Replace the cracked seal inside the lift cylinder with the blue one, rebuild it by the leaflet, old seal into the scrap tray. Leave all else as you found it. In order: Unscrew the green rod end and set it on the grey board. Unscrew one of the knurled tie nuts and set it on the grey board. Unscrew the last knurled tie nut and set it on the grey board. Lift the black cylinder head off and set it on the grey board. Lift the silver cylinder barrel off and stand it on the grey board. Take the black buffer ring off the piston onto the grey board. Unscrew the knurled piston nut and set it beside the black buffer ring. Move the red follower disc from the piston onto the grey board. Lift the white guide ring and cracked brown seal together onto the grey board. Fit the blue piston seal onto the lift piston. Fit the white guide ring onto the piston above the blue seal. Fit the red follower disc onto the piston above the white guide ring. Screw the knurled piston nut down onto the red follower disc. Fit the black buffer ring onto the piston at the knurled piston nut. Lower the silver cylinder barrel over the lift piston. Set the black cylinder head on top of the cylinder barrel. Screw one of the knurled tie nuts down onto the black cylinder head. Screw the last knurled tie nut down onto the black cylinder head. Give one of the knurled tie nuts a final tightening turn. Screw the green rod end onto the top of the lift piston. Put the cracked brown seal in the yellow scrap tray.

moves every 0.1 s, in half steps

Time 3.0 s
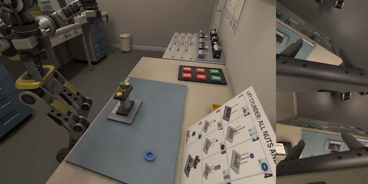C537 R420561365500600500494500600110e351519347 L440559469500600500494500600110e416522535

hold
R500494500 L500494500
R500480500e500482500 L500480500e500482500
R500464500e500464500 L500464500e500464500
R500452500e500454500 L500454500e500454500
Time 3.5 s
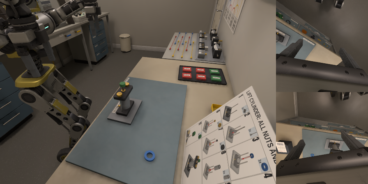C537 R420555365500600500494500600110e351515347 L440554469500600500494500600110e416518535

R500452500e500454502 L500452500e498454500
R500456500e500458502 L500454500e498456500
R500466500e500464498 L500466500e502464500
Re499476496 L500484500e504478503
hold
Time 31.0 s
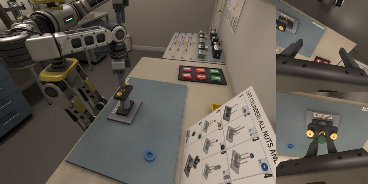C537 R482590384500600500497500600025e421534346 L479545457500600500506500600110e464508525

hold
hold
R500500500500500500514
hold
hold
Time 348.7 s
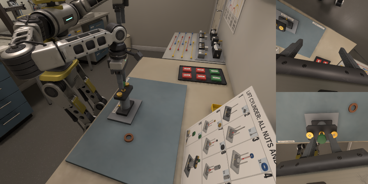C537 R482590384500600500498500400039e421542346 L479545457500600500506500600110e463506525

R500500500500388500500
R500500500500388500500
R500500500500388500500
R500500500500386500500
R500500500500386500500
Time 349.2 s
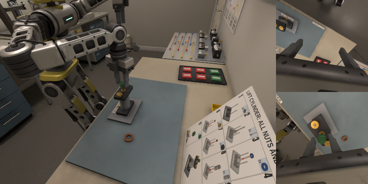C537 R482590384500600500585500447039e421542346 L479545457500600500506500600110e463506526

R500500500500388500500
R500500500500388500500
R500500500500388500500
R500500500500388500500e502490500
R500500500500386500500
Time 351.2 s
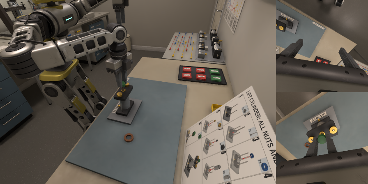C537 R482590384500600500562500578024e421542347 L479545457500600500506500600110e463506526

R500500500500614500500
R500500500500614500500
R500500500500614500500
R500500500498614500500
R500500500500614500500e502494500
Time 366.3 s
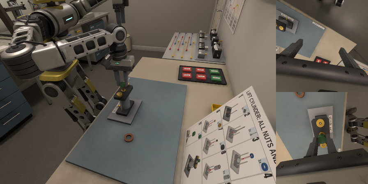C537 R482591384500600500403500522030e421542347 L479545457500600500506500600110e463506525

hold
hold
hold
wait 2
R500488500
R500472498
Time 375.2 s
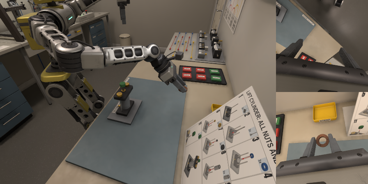C537 R551597383568572487481500402037e448546361 L479545481500600500482500598110e450507545

R472500444500510500500 B500500523
R472500444500508500500 B500500522
R471500446500508500500 L500500498 B500500522
R473500448500508500500 B500500521
R475500450500508500500 L500500498 B500500520
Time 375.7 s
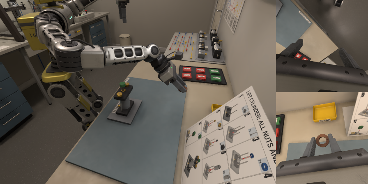C537 R550597382568572487481500402037e448545359 L478545489500600500475500597110e443507550

R474500452500508500500 L501500496 B500500518
R476500455500508500500 L501500494500502500500 B500500516
R478500457500508502500 L501500494 B500500514
R481500462500508502500 L503500494500502500500 B500500512
R484500466500506500500 L503500494 B500500510
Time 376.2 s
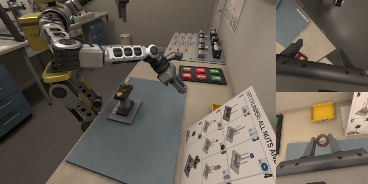C537 R549597380568572486480500402037e448543358 L477545493500600500470500596110e439507552

R485500471500504500500 L501500494500502500500 B500500508
R486500475500504500500 L501500492 B500500505
R489500482 L501500492500502500500 B500500503
R491500482500502500500 L501500492500502500500
R490500486500502500500 L501500494500502500500 B502500500
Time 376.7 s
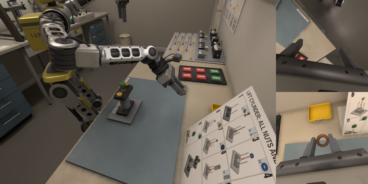C537 R547597377567572485478500402037e446542357 L477545493500600500470500596110e438507552

R488500488500502500500 L501500496500502500500 B504500500
R487502492500502500500 L502500498 B505500500
R487502495 B506500500
R483500495 B508500500
R481500492 B510500500
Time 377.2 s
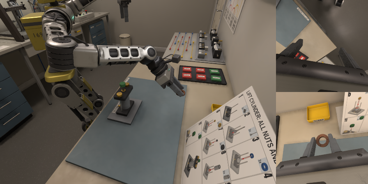C537 R546597376568572484477500403037e445541356 L480545493500600500471500596110e441507552

R479500494 B512500500
R475500491 B513500500
R473500491 B514500500
R473500491 B515500500
R471500493 B515500500
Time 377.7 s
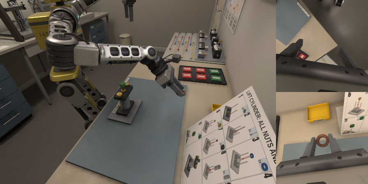C537 R547596376567572484477500403037e447539355 L488545495500600500471500596110e448507554

R469502490 B516500500
R467500490 B516500500
R469500490 B517500500
R469500490 B517500500
R469500490 B516500500
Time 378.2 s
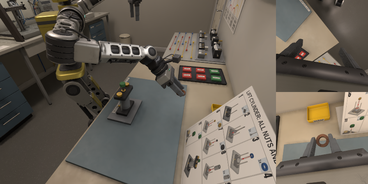C537 R547596376568572484477500403037e448536354 L495545498500600500471500596110e457507557

R471502491 B515500500
R471502493 B515500500
R473500493 B515500500
R475500491 B514500500
R477500492 B512500500
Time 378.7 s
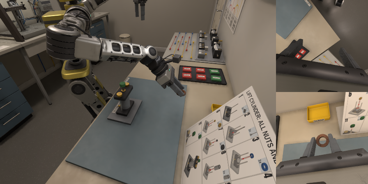C537 R547597376567572484477500403037e449533355 L504545500500600500471500596110e464507559

R479500492 B511500500
R482500497 B509500500
R485500495e486498497 B508500500
R489500496e488502498 B506500500
R493498497e492504499 B504500500
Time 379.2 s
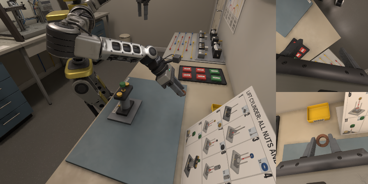C537 R547597376567572484477500403037e449531355 L507545501500600500471500596110e469507560

R494500499e494500499 B502500500
hold
hold
hold
R514500503500504500500
R534500504500508500500
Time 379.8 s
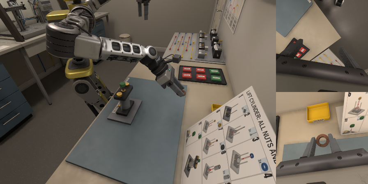C537 R547597376567572484476500403037e450532356 L508545501500600500471500596110e469506560

R562504506500514500500
R583508503498518500500
R596514498498516500500
R601518491500510498500
R599526482500506498500
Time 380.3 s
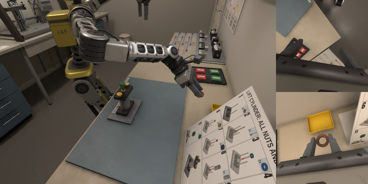C537 R567599376565572475465500406037e470540362 L508545502500600500471500596110e469506561

R596530475
R593534469
R587540468
R568550472
R546556482
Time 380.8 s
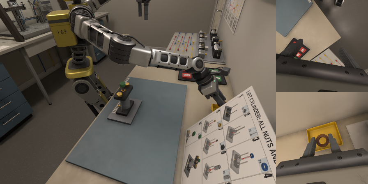C537 R593610368564572475463500407037e489549376 L508545502500600500471500596110e469506561

R522550490
R507536495
R499518496
hold
hold
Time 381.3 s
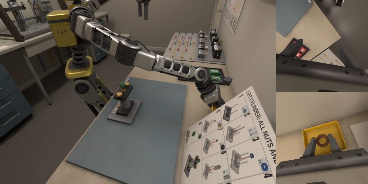C537 R595618367565572474463500407037e492553382 L508545502500600500471500596110e469506561

R500500500
R500504500
R502516502e506500509
R501530504
R501538504500498500500
R500544502
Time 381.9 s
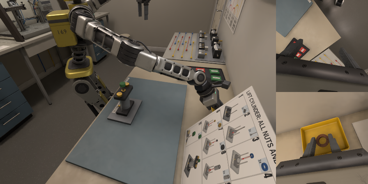C537 R596623367565572475464500407037e494555384 L508545502500600500471500596110e469506561

R500536500
R500522500
R500508500
R500502500500500500510
R498502500500500500508
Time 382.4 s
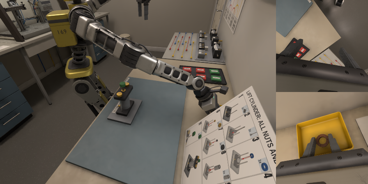C537 R596629367565572475464500407048e495558387 L508545502500600500471500596110e469506561

hold
hold
hold
hold
R500488500
R500474500
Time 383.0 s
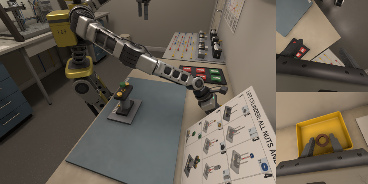C537 R595629367565572475464500407045e495558387 L508545502500600500471500596110e469506561

R500456500
R498444502
R485440505
R467442512
R447448521
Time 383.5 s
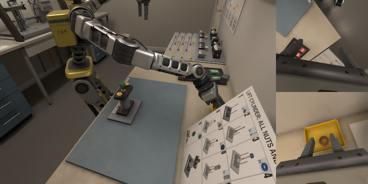C537 R592614369565572475464500407045e489550377 L508545502500600500471500596110e469506561

R432454526
R425458529
R423460530
R427462529
R434466524
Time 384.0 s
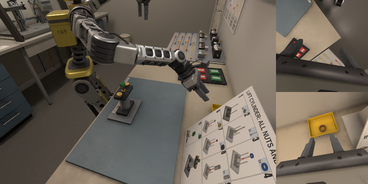C537 R574604376565571475464500407045e473541364 L508545502500600500471500596110e469506560

R452476517
R469486513
R486494508
hold
hold
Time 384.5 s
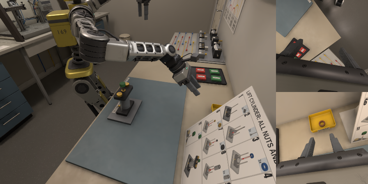C537 R565599379565572475464500407045e468539361 L508545502500600500471500596110e469506560

R500502500
hold
hold
hold
hold
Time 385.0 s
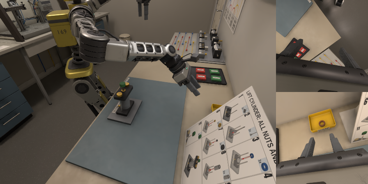C537 R565599379565572475464500407045e468539361 L508545502500600500471500596110e469506561

hold
hold
hold
hold
hold
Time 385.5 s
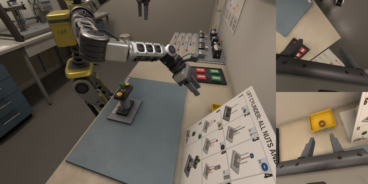C537 R565599379565572475464500407045e468539361 L508545502500600500471500596110e469506561

done
